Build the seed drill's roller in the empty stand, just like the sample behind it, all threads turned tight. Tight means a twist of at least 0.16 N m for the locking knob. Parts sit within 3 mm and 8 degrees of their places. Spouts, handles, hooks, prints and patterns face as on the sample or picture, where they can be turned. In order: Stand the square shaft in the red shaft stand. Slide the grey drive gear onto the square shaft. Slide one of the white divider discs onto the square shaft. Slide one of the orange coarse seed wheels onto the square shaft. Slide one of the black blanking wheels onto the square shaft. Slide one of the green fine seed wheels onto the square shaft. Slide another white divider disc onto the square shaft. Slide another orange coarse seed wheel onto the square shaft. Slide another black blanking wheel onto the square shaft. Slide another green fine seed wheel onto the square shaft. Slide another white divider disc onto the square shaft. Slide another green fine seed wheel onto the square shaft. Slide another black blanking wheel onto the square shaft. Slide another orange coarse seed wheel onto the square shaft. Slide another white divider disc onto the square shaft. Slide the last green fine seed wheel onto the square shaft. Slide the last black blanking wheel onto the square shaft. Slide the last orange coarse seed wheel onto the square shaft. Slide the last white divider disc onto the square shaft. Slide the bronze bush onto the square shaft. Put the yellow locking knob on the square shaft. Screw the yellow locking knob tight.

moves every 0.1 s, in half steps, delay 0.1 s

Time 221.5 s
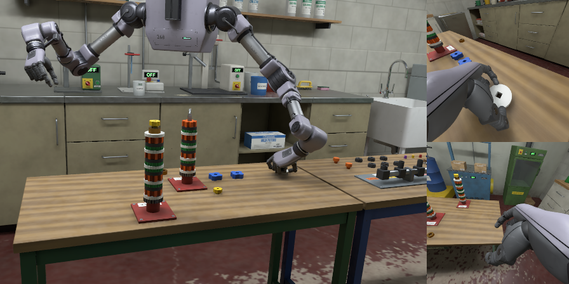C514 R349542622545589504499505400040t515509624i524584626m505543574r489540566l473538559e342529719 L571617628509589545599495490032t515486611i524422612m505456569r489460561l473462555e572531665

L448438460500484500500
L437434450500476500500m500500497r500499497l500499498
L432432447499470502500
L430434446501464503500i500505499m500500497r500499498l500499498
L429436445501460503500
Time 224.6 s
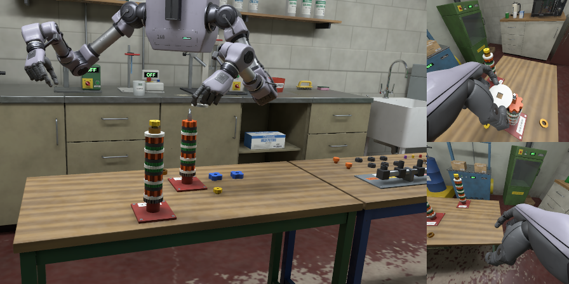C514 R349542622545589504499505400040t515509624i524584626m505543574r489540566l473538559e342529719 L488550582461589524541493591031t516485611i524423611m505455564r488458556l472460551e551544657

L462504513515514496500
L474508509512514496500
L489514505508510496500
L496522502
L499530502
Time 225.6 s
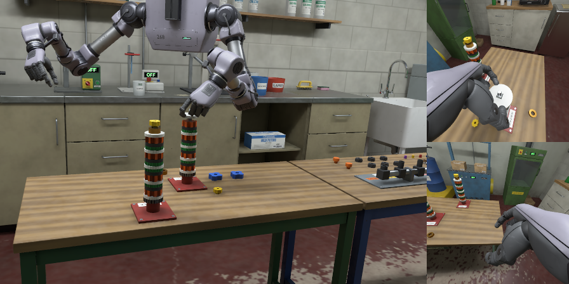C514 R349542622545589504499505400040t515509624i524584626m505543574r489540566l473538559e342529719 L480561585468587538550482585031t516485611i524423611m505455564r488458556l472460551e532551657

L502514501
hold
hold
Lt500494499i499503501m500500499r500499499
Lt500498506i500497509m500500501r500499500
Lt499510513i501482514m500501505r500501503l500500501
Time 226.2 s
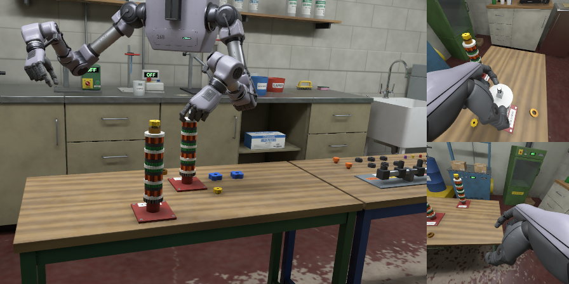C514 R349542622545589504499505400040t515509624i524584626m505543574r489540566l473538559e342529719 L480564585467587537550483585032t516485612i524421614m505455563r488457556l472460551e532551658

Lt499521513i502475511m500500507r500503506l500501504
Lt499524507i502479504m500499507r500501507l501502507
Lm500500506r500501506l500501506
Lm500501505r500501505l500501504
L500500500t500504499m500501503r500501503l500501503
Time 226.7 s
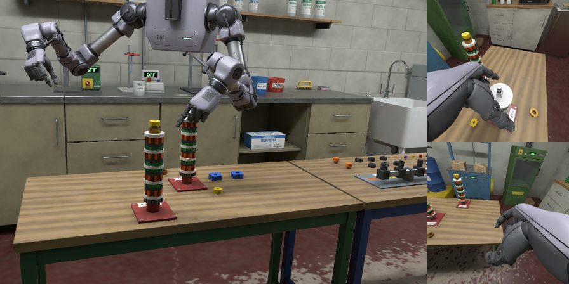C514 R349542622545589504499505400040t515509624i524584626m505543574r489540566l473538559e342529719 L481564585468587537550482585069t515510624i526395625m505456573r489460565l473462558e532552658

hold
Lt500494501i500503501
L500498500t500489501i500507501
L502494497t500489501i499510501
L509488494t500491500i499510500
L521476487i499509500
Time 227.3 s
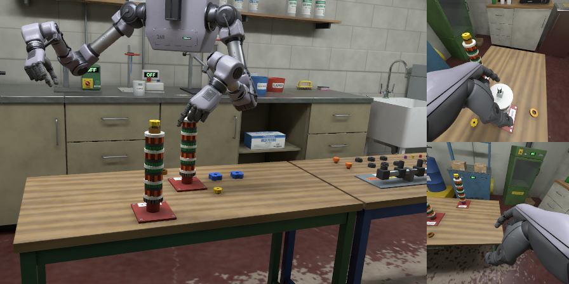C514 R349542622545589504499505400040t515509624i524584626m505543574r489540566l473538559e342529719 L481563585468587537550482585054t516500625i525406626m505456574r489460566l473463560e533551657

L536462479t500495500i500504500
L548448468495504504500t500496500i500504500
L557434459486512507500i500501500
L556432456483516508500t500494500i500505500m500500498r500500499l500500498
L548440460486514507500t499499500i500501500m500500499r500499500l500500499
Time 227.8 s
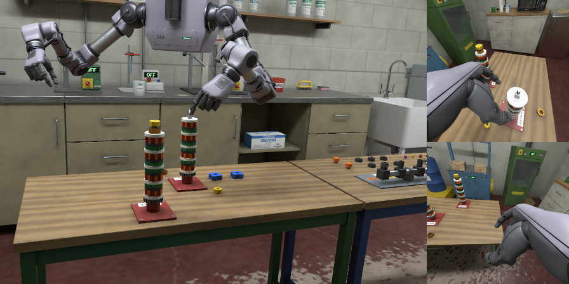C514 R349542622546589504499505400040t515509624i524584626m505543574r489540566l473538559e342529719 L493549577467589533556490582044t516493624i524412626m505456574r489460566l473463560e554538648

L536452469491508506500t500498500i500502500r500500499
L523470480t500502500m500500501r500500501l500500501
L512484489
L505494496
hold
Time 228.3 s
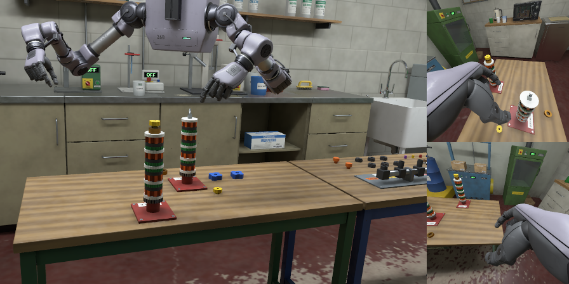C514 R349542622545589504499505400040t515509624i524584626m505543574r489540566l473538559e342529719 L499542571466589531560495580043t515493624i524414626m505456574r489460566l473463560e563529644

hold
hold
B497498497
L500500500 B487491487
B473483474
B460475462
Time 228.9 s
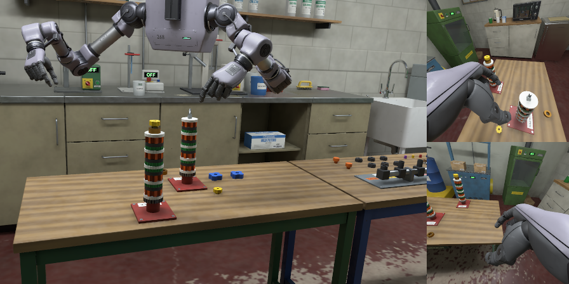C514 R346542627546589503497505400040t515509624i524584626m505543574r489540566l473538559e341529728 L495541573467589531561495579043t515493624i524414626m505456574r489460567l473463560e559529647

B453471456
B452470455
B458474461
B468480470
B483489483
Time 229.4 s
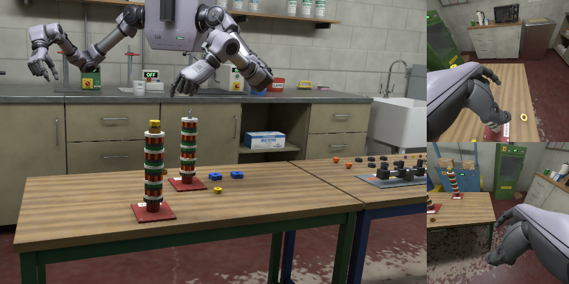C514 R330542672545589496483505402040t515509624i524584626m505543574r489540566l473538559e339529771 L469542597472589536572495569043t515493624i524414626m505456574r489460567l473463560e544529659

hold
hold
hold
hold
hold
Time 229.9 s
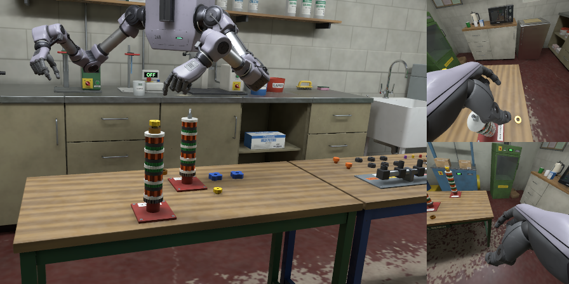C514 R328542677545589495481505402040t515509624i524584626m505543574r489540566l473538559e339529773 L466542599472589536573495568043t515493624i524414626m505456574r489460567l473463560e543529659

hold
L503506507t500499500i500501500
L509514516t500496500i500505500
L524520533500498500500t499493500i499508500
L538522547500496500500t499490500i499509500
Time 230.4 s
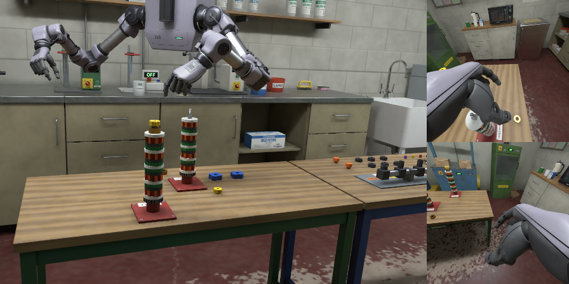C514 R328542677545589496481505402040t515509624i524584626m505543574r489540566l473538559e339529773 L467543601472589536573495568042t515492624i524415626m505456574r489460567l473463560e545529661

L545536562500494500500t500497500i500503500m500500499r500500499l500500499
L540552566500490500500t500503500i500501500m500500501l500499500
L523572559500488500500t500501500i500502500m500500501
L506588545502486501500t500497500
L490604529501482503500
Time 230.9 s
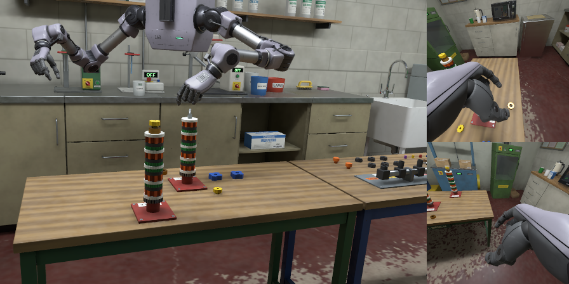C514 R329542677546589495481505402040t515509624i524584626m505543574r489540566l473538559e339529773 L476557616470589534568495573033t515488625i523423626m505456575r489460566l473462559e568513674

L479610517500480500500t500498500i500502500m500500499l500501500
L469608503498480499500t500498500i500500499
L462606496498480499500
L461606490500480500500i500499500
L457606488501480498500
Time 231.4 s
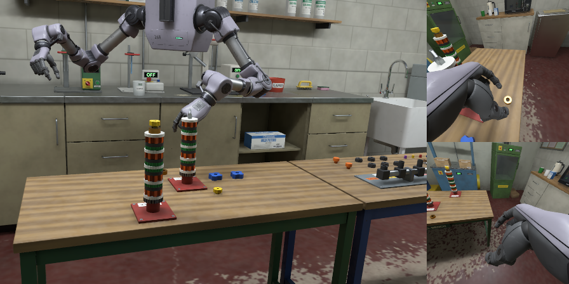C514 R328542677545589496481505402040t515509624i524584626m505543574r489540566l473538559e339529773 L469584618464589528554495584028t515483625i523425625m505456574r489460566l473463560e541547695

L456600483498484499500
L455600481498486499500
L462588482498490499500
L468572486498494499500
L481548489
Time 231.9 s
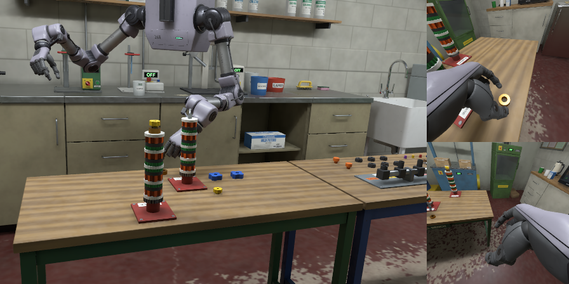C514 R328542677545589496481505402040t515509624i524584626m505543574r489540566l473538559e339529773 L458609614461589524544495590028t515483625i523424626m505456574r489460566l473463560e517556699

L490532493
L498516496
hold
hold
hold
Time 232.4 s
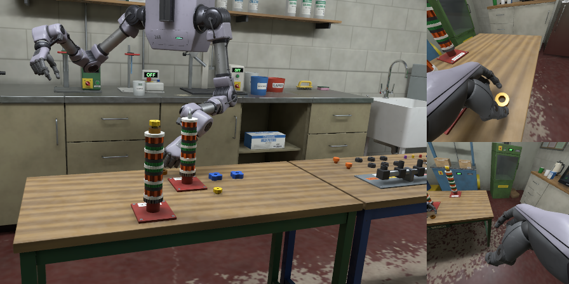C514 R328542677545589495481505402040t515509624i524584626m505543574r489540566l473538559e339529773 L457615613461589523543495590028t515483625i523424626m505456574r489460566l473463560e514556698

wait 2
L500496500500496500500
L501492498500494500500
L503492499500488500500
L504498498500484500500
L502504501500484500500
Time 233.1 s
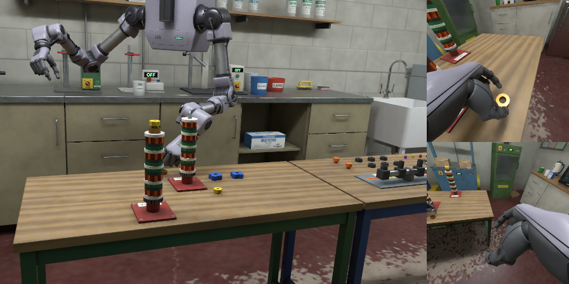C514 R328542677545589495481505402040t515509624i524584626m505543574r489540566l473538559e339529773 L457613612460589521537495593028t515483625i523424626m505456574r489460566l473463560e514557701

L500508500500490500500
hold
L501502498
hold
hold
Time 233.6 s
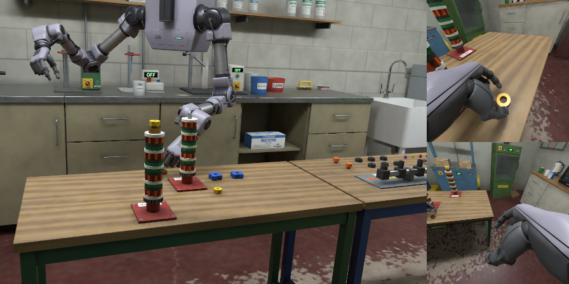C514 R328542677545589496481505402040t515509624i524584626m505543574r489540566l473538559e339529773 L457615612458589518532495595028t515483625i523424626m505456574r489460566l473463560e513557702

L500496500500498500500
L500494500500494500500
L501494503500488500500
L499498504500482500500
L501504503500484500500
L499508502500490500500
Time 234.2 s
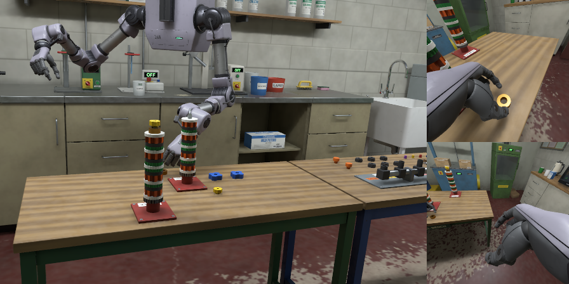C514 R328542677545589496481505402040t515509624i524584626m505543574r489540566l473538559e339529773 L457614613457589514522495597028t515483625i523424626m505456574r489460566l473463560e512557705

L500506500
L500504500
hold
hold
hold
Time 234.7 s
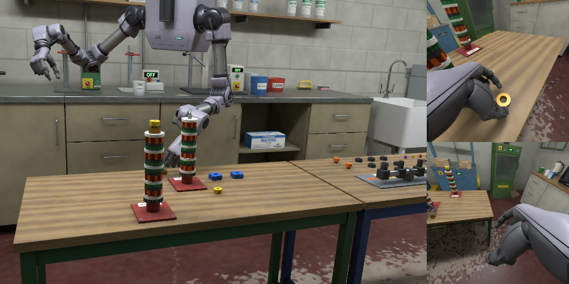C514 R328542677545589495481505402040t515509624i524584626m505543574r489540566l473538559e339529773 L457615613457589513520495598028t515483625i523424626m505456574r489460566l473463560e511557706

hold
L500496500500498500500
L500492500500494500500
L501494503500488500500
L501498503500484500500
L501504503500486500500
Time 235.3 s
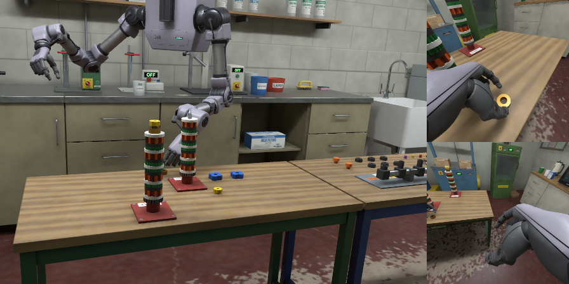C514 R328542677545589495481505402040t515509624i524584626m505543574r489540566l473538559e339529773 L457614613456589511514495599028t515483625i523424626m505456574r489460566l473463560e510557707

L499506502500490500500
L500506500
hold
hold
hold
L500496500500498500500
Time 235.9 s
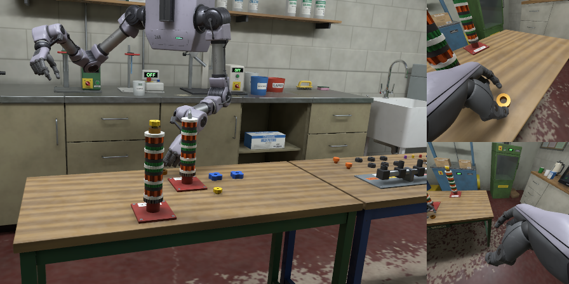C514 R328542677545589495481505402040t515509624i524584626m505543574r489540566l473538559e339529773 L457615613455589508508495600028t515483625i523424626m505456574r489460566l473463560e508558709

L501492503500494500500
L501494503500488500500
L501500503500482500500
L499504502500484500500
L499506502
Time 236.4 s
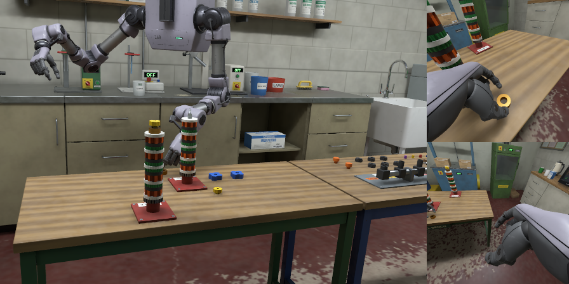C514 R328542677545589496481505402040t515509624i524584626m505543574r489540566l473538559e339529773 L457614613455589504500495600028t515483625i523424626m505456574r489460566l473463560e507558711

L500506500500496500500
hold
hold
hold
L498514503500498500500t500496500i500504500
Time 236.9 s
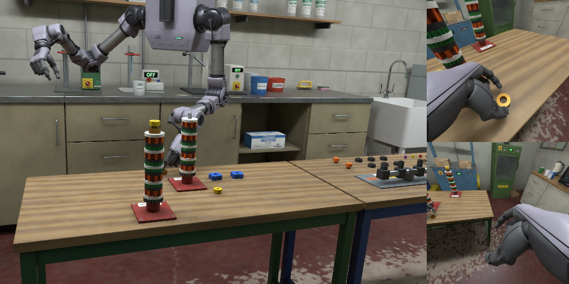C514 R328542677545589496481505402040t515509624i524584626m505543574r489540566l473538559e339529773 L457615613455589502496495600028t515483625i523424626m505456574r489460566l473463560e505558712

L495528504t500495500i499505500
L495528504500498500500t500495500i499505500
L499516502t500495500i499505500
Lt500495500i499506500
Lt500495500i500506500
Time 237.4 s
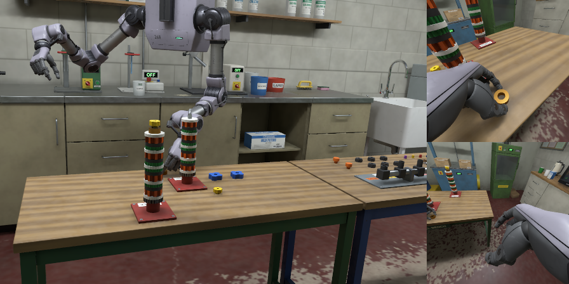C514 R328542677545589495481505402040t515509624i524584626m505543574r489540566l473538559e339529773 L457619614454589502495495600019t515478625i522432626m505456574r489460566l473463560e504558712

L500502500t499494500i499506500
Lt500497499i500503499
Lt500492498i499506498m500500499r500500499l500500499
Lt500489497i499509497m500500497r500500497l500500497
Li499508498
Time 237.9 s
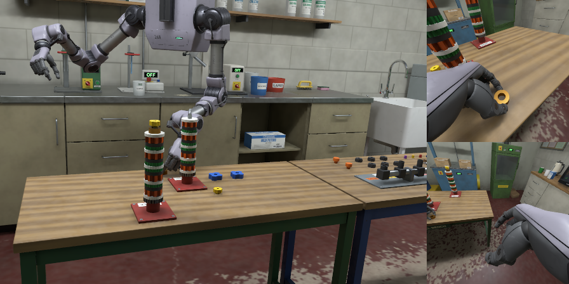C514 R328542677545589496481505402040t515509624i524584626m505543574r489540566l473538559e339529773 L457619614454589502495495600016t515477625i522435626m505456573r489460565l473463559e504558712

L500500500i499508498m500500497r500500497
L500490500m500500497r500500497l500500498
L503476499t501490498m500500497l500500498
L509454501500498500500t502493499i499507498m500500497r500500497l500500498
L521432502500496500500t503495500i500505499m500500497r500499498l500499498
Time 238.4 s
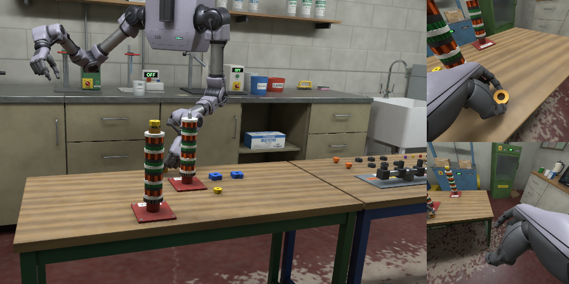C514 R328542677545589496481505402040t515509624i524584626m505543574r489540566l473538559e339529773 L457616614455589502495495600015t514475624i522434626m505456568r489460560l473463555e504558713

L537412503500494500500
L549402502500490500500t502493499i499506498m500500499l500499499
L558402500500486500500t501492498i499507498l500499500
L563400496500484500500t501491498i499508498m500499499r500499499l500499499
L566404491500484500500i499509498
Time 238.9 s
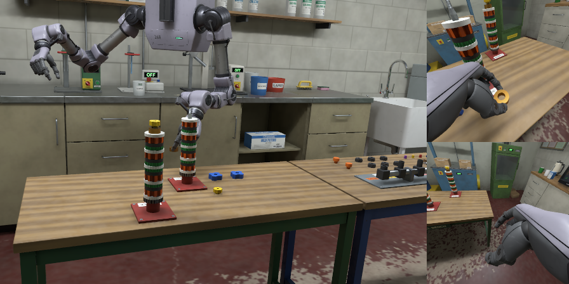C514 R328542677545589495481505402040t515509624i524584626m505543574r489540566l473538559e339529773 L468593614455589498486495599015t515476625i522434626m505456566r488459559l473461554e515556716

L568406485500482500500t502491498i499510497m500499498r500499498l500499498
L568408478500482500500m500500498
L568408471500482500500m500500498
L563412460500482500500
L557414451501484498500
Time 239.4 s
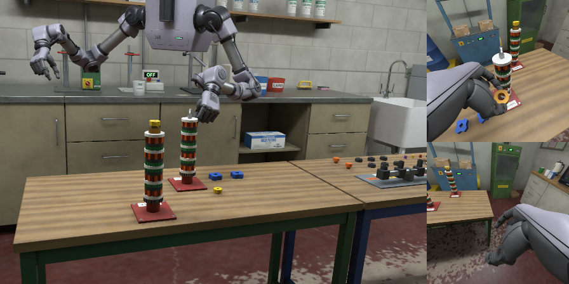C514 R328542677545589495481505402040t515509624i524584626m505543574r489540566l473538559e339529773 L487568607456589490469496595016t515476624i522435625m505455563r488458557l472460551e548543701

L545414436500484500500
L532420427500486500500
L506436434500490500500
L486448442
L474468463500498500500
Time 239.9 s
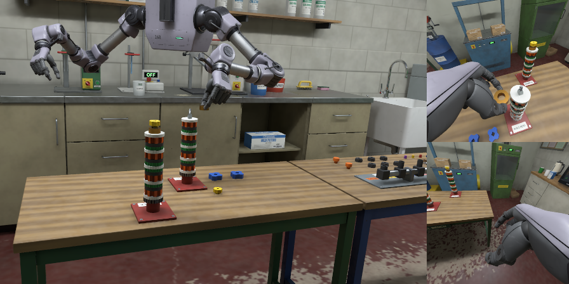C514 R328542677545589495481505402040t515509624i524584626m505543574r489540566l473538559e339529773 L492549591457589486460495591016t515476624i522435625m505455563r488458557l472460551e558530679

L476480479
L487494494
hold
hold
hold
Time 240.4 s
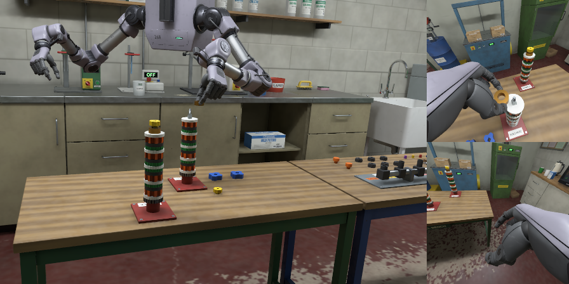C514 R328542677545589496481505402040t515509624i524584626m505543574r489540566l473538559e339529773 L489547589457589485459495591016t515476624i522435625m505455563r488458557l472460551e548536677

L492500497
L483500493
L470500487
L464504485
L469512489
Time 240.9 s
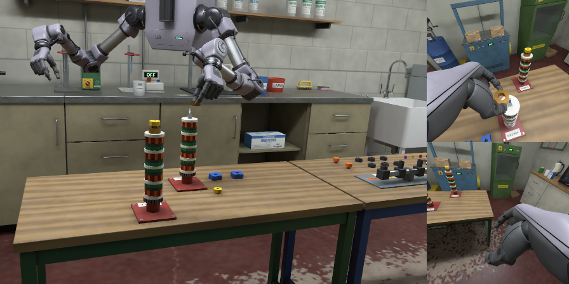C514 R328542677545589496481505402040t515509624i524584626m505543574r489540566l473538559e339529773 L484547587457589485459495591016t515476624i522435625m505455563r488458557l472460551e536544676

L480520494
L494524498
L498530499
L500534500
L500534500
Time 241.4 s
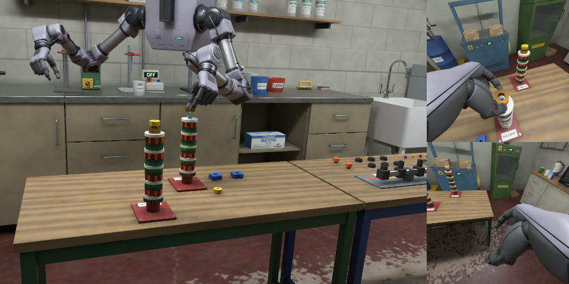C514 R328542677545589496481505402040t515509624i524584626m505543574r489540566l473538559e339529773 L481554586457589485459495591016t515476624i522435625m505455563r488458557l472460551e528548679

L502530501t503490498r500499499l500499499
L502522501
L500512500
hold
hold
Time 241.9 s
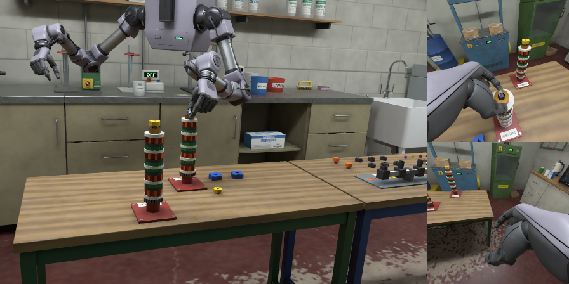C514 R328542677545589495481505402040t515509624i524584626m505543574r489540566l473538559e339529773 L481559586457589485459496591016t516476624i522435625m505455563r488457556l472459551e528549682

Lt501493498i499507498
L502498501t501497500i500502500
L508492503t500501500i500499500
L516484506
L523476508t500501500
L528476512t500501500i500499500
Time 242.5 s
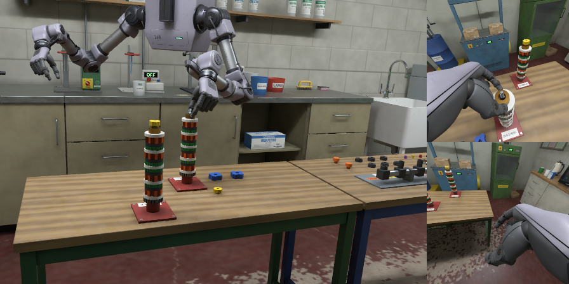C514 R328542677545589496481505402040t515509624i524584626m505543574r489540566l473538559e339529773 L483557586457589485459496591018t516478625i522433626m505455563r488457556l472459551e531548681

L530490513t500504500i501495500m500501504r500502504l500502503
L534512511501504498500t500506500i501491500m500501507r500503506l500501504
L540542508502510494500m500502507r500503507l500501504
L547562505501516488500t499503500m500500506r500501506l500501505
L549578499500524483500i500498500m500500504r500500504
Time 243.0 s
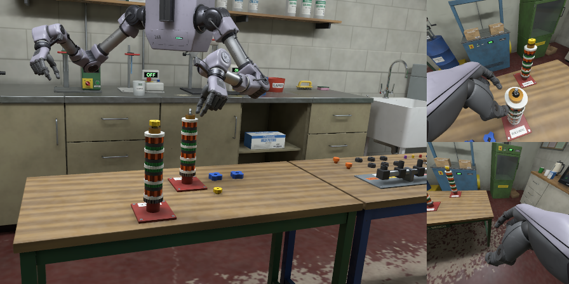C514 R328542677545589495481505402040t515509624i524584626m505543574r489540566l473538559e339529773 L492560589459591488463496593027t516483625i523425626m505457570r489460562l472461555e552537684

L546584492499530480500m500499503r500500503l500501504
L539580485500532478500l500501502
L535574480498530477500m500500501
L528570473498532477500
L524568468498532477500
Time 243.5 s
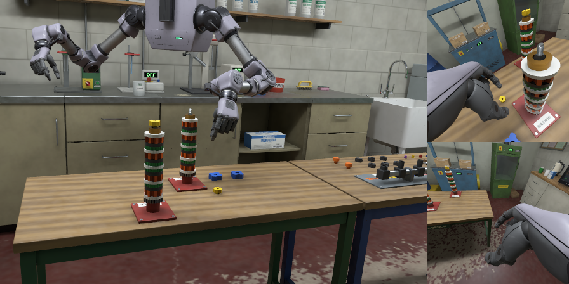C514 R328542677545589495481505402040t515509624i524584626m505543574r489540566l473538559e339529773 L504580586475597496489501599028t515484625i523424626m505456574r489460566l473462559e552537685

L519568457498532477500
L516572451498530477500
L507576442500530478500
L501580441500528478500
L496578452500522483500
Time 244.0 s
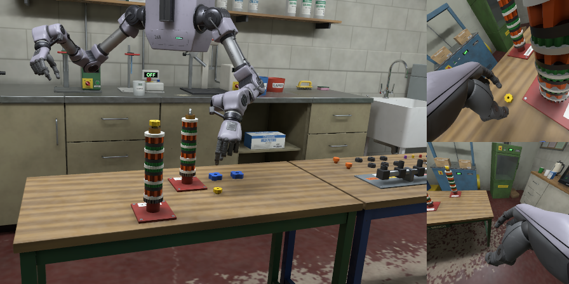C514 R328542677545589496481505402040t515509624i524584626m505543574r489540566l473538559e340529773 L508599574493600501517500599028t515484625i523424626m505457574r489460566l473462559e534544675

L496570471498514489500
L498554489
L499536494
L501514498498500499500
hold
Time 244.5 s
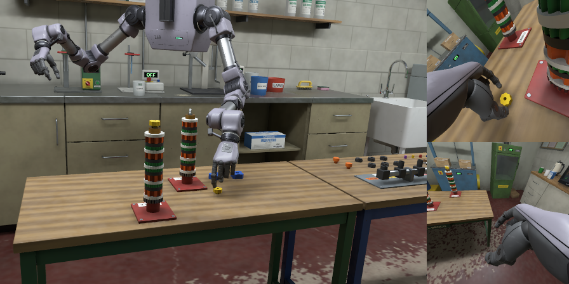C514 R328542677545589496481505402040t515509624i524584626m505543574r489540566l473538559e339529773 L508613569500600500525500597028t515484625i523424626m505457574r489460566l473462559e525545670

hold
hold
L498516499t500498500i500502500
L498532499t500495500i499505500
L497530501t500495500
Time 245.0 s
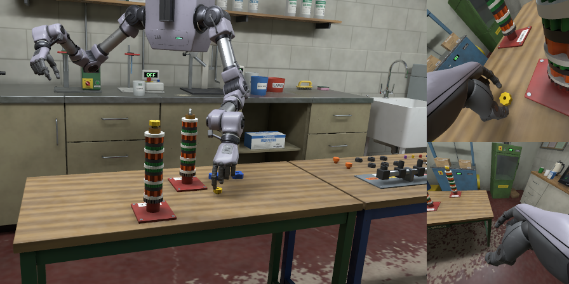C514 R328542677545589495481505402040t515509624i524584626m505543574r489540566l473538559e339529773 L508615569500600500526500597027t515483625i523425626m505457574r489460566l473462559e523546669

L500516500t500495500i499505500
Lt500495500i499505500
L500500500t500495500i499505500
Lt500495500i499505500
Lt500495500i499505500
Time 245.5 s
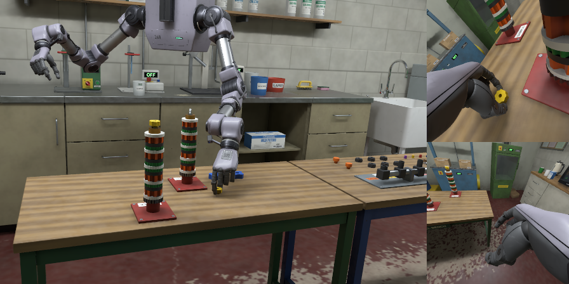C514 R328542677545589495481505402040t515509624i524584626m505543574r489540566l473538559e339529773 L508618569500600500526500597015t515475625i522433626m505457574r489460566l473462559e522546669

Lt500495500i499505500
Lt501496499i500504499
Lt501492497i499508497m500500497r500500498l500500498
Lt501490497i499510496r500500497
Lm500500497l500500497
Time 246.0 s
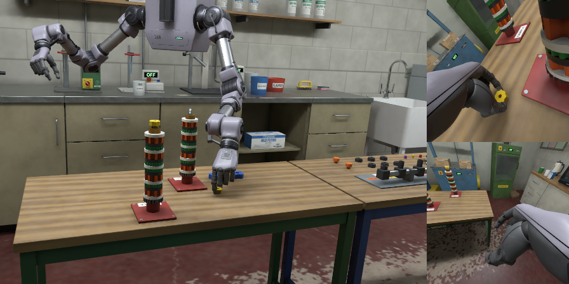C514 R328542677545589496481505402040t515509624i524584626m505543574r489540566l473538559e339529773 L508618569500600500526500597012t515473624i522435626m505457572r489460565l473462558e522546669

L500498500t502489498i499510497m500500497r500500497
L500490500m500500497r500500497l500500498
L502478501m500500497l500500498
L503458509500498500500m500500497r500500497l500500498
L505438521500494500500
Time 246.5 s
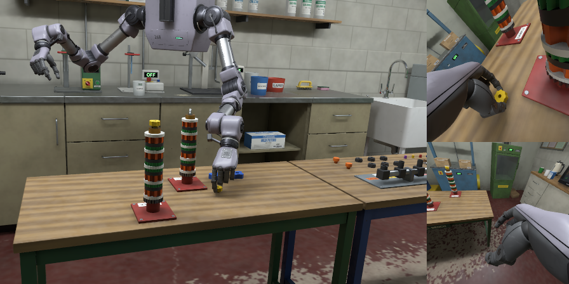C514 R328542677545589495481505402040t515509624i524584626m505543574r489540566l473538559e339529773 L508615569500600500525500597012t514473624i522436625m505456568r489460561l473462555e525546671

L509420537502486501500m500500497r500499497l500499498
L510412550502476501500
L508408556500470500500
L504408558500466500500m500499498r500499499l500499498
L502408557502462501500
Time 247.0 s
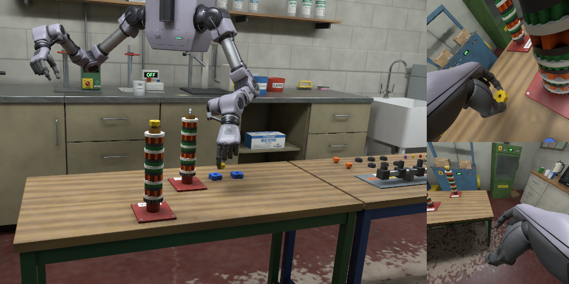C514 R328542677545589496481505402040t515509624i524584626m505543574r489540566l473538559e339529773 L510594580500600499508501600012t514473624i522436625m505456564r488459557l473461552e541544683

L498412554503460499500
L492414548503460499500t503489497r500499499l500499499
L484412542500460500500
L478414536500460500500
L467412531503460499500
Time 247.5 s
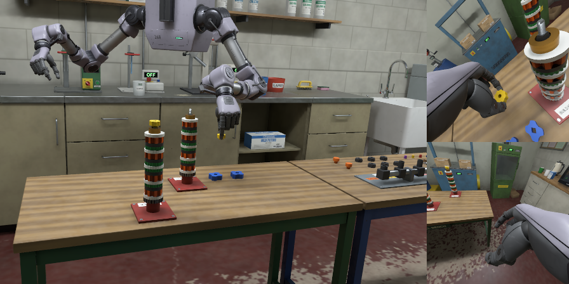C514 R328542677545589495481505402040t515509624i524584626m505543574r489540566l473538559e339529773 L508573592500600499476501597012t515473624i522436625m505455563r488458556l472460550e544542685

L453412516503460499500
L437412504503460499500
L424424485503464499500
L415440469503470499500
L419462460501480498500
